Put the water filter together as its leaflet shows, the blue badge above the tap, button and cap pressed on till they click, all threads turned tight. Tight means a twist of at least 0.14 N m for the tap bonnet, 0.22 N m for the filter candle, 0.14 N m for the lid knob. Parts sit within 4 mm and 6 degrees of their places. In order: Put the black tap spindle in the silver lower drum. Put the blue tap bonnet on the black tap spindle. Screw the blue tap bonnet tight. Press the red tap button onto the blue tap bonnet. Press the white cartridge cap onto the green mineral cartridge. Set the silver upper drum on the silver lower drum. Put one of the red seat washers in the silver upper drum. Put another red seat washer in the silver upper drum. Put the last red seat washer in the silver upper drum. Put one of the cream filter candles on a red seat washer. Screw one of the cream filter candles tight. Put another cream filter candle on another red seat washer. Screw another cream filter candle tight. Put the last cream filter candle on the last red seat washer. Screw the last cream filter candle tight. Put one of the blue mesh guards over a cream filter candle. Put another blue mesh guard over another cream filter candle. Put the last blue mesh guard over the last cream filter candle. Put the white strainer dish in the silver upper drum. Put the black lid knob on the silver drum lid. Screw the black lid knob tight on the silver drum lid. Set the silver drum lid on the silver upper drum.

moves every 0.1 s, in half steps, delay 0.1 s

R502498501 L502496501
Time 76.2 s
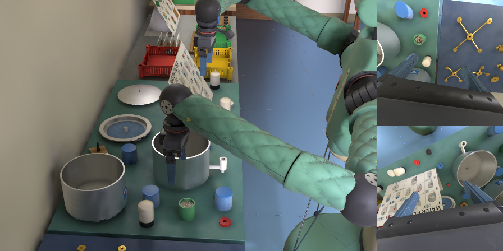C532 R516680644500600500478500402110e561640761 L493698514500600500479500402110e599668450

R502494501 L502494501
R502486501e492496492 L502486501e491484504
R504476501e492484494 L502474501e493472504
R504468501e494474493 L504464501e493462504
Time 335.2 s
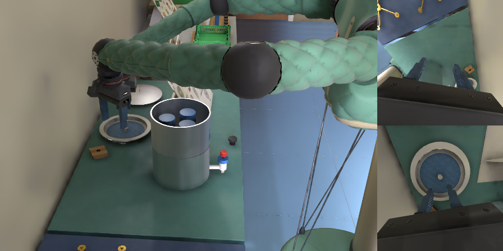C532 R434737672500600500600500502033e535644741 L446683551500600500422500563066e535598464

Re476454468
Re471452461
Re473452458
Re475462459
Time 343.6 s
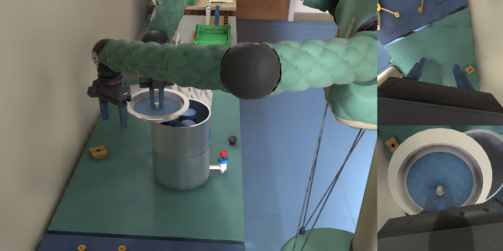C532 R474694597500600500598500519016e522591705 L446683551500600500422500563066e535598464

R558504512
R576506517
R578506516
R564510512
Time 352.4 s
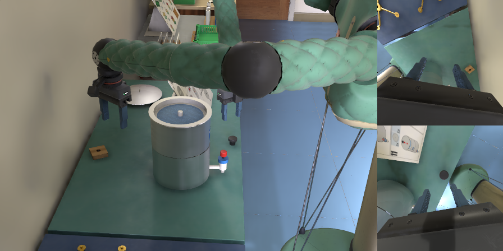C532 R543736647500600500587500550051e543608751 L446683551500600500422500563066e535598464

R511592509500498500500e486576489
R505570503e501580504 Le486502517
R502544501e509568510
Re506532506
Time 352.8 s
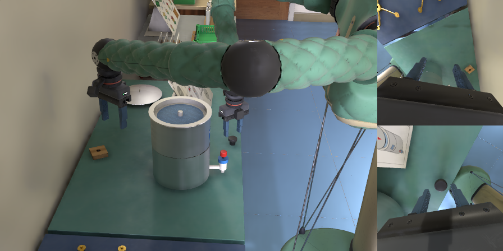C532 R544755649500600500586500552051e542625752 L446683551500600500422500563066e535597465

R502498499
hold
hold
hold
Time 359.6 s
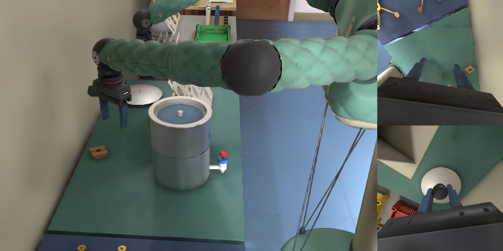C532 R453721736501600499426500432034e564621774 L446683551500600500422500563066e535597464

R454586556501434502500
R462574547501444502500
R474552531503460503500
R486530517503474503500e464534463
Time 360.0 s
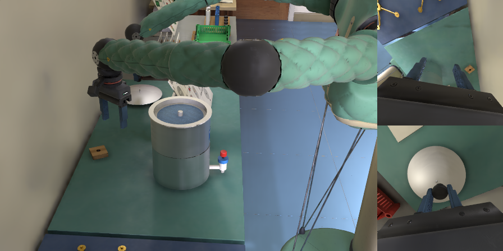C532 R442741749501600499469500405034e556634767 L446683551500600500422500563066e535597464

R497508503
hold
R501496498500500500500
hold
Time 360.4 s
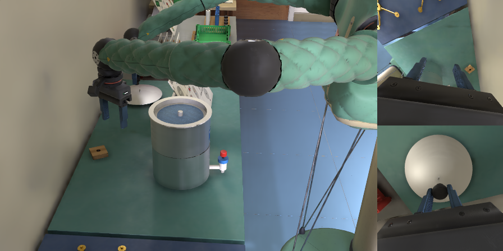C532 R439747753500600500484500401034e554636765 L446682551500600500422500563066e535597464

hold
hold
hold
hold
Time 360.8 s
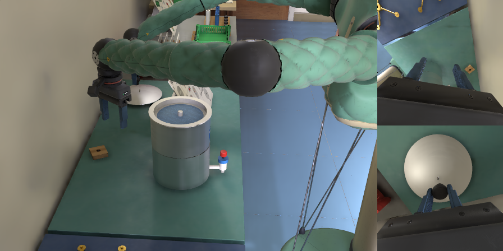C532 R438747753500600500484500401034e554636764 L446683551500600500422500563066e535597464

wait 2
R501494498
R501492498
hold
R503494497
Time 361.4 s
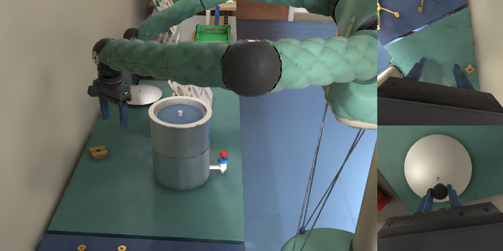C532 R438747753500600500484500401034e554636765 L446683551500600500422500563066e535597464

hold
hold
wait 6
R515510502
R526526503
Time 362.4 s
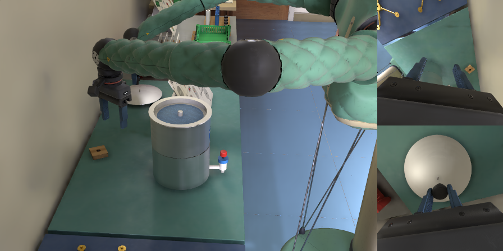C532 R438747752500600500484500401034e554636765 L446683551500600500422500563066e535597464

R521530502
R510520497
R503510497
hold
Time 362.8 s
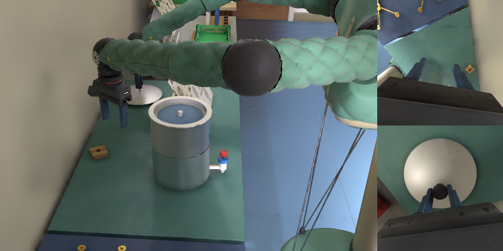C532 R442752753500600500484500401034e555639766 L446682551500600500422500563066e535597464

hold
hold
hold
R502500499
R502504499
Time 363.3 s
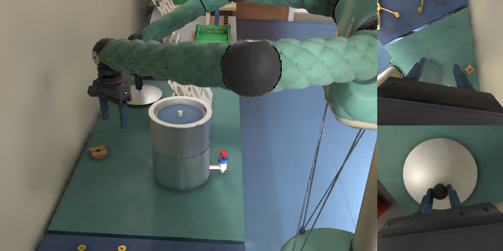C532 R442753753500600500484500401034e555639766 L446683551500600500422500563066e535597464

R503508497
R503508497
R502508499
R502506499
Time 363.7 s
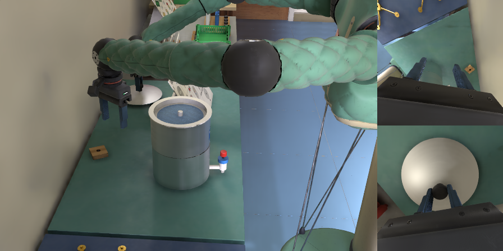C532 R442756753500600500484500401034e555640765 L446683551500600500422500563066e535597464

R504504499
hold
hold
R504496499
hold
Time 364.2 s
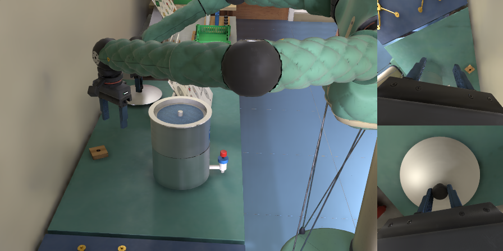C532 R442757753500600500484500401034e555641765 L446683551500600500422500563066e535597464

R502496499
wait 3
R502496501501544502500
R502498501501590502500
R504498501500608500500
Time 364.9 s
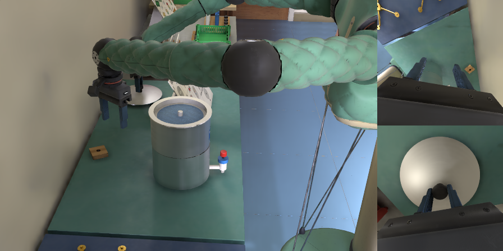C532 R442757753500600499472499404034e555641765 L446683551500600500422500563066e535597464

R504498499500608500500e477508478
R503498497500608500500
R503498497500608500500
R503498497500610500500
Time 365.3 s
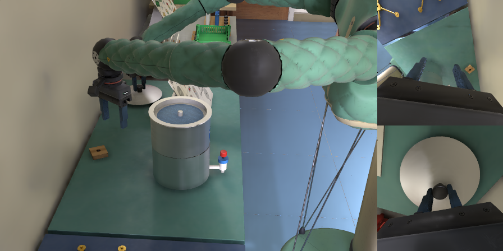C532 R442757753499600500412499453034e555640765 L446683551500600500422500563066e535597464

R503498497500608500500e478506477
R503498497500606500500
R503498497500606500500
R503498497500610500500
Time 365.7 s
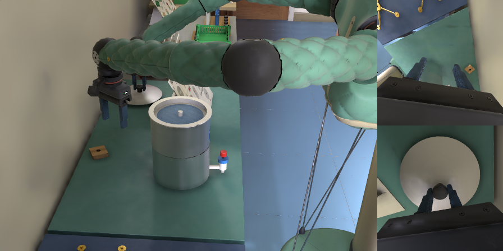C532 R442757753499600500405499531034e554638764 L446682551500600500422500563066e535597464

R503498497500610500500e476504476
R501498498500610500500
R501498498500608500500
R501498498500608500500
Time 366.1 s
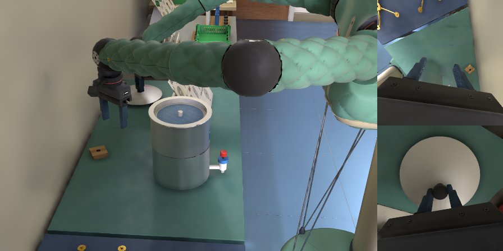C532 R442757753499600500449499586034e553636763 L446683551500600500422500563066e535597464

R503498497500608500500e478504475
R501498498501608502500
R501498498500608500500
R501498498500610500500
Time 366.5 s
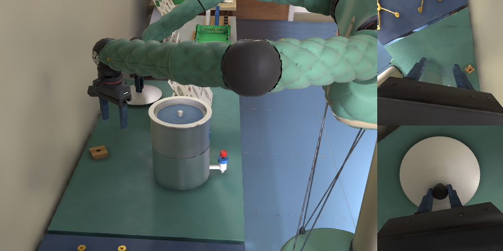C532 R442757753500600500527500596034e551633762 L446682551500600500422500563066e535597464

R502498499500610500500
R502498499500608500500e475504472
R502498499500606500500
R502500499500610500500
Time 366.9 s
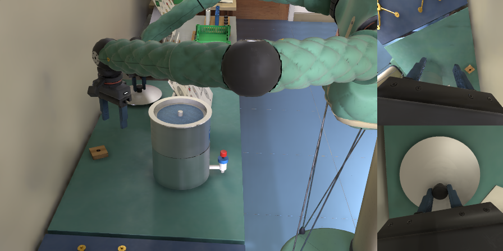C532 R442757752500600500593500538034e549631760 L446683551500600500422500563066e535597464

R502500499500608500500
R502500501500606500500
R502498501500608500500
R502498501502608499500e474506470
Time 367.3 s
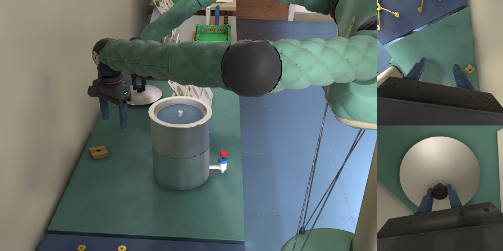C532 R442757752500600500591500458034e548629759 L446683551500600500422500563066e535597464

R502496501502604499500
R504496499500564500500
R504496499500524500500
hold
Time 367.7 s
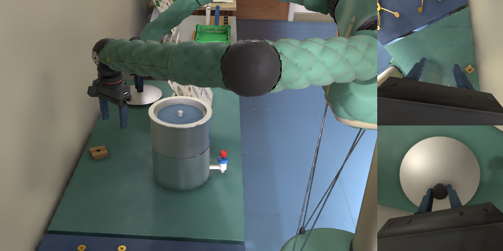C532 R442757753500600500545500411034e546626757 L446683551500600500422500563066e535597464

hold
R502496499500498500511
hold
hold
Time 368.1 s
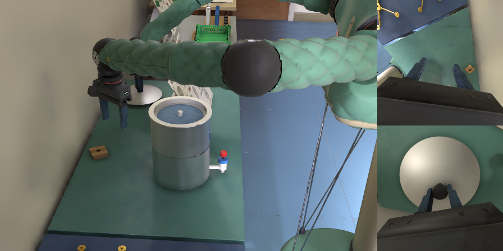C532 R442757753500600500544500410037e546626757 L446683551500600500422500563066e535597464

R502496499
R502496499500492500500
R503496497500456500500e507548502
R503496497501416502500e523580520
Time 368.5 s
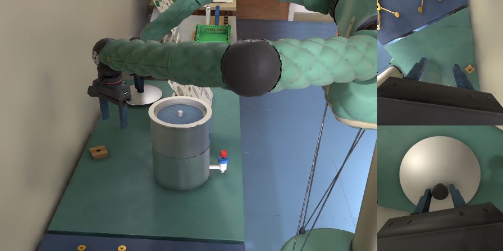C532 R442757753500600500549499413045e546626757 L446683551500600500422500563066e535597464

R505498503501394502500
R503496503502392499500
R502494499502394499500
R501496498500394500500
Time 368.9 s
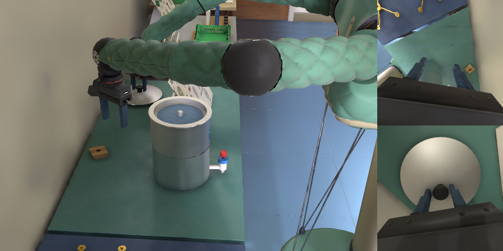C532 R442757753500600500593500463045e551635762 L446682551500600500422500563066e535597464

R501496498500392500500
R501496498500394500500
R504496499500392500500
R504496499500392500500
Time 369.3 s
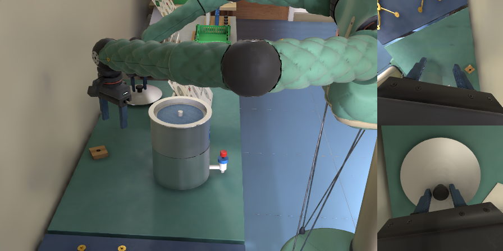C532 R442757753500600501587500550045e553638763 L446683551500600500422500563066e535597464

R504496499500392500500e487520483
R502494499500392500500
R501494498500392500500
R502496499500392500500
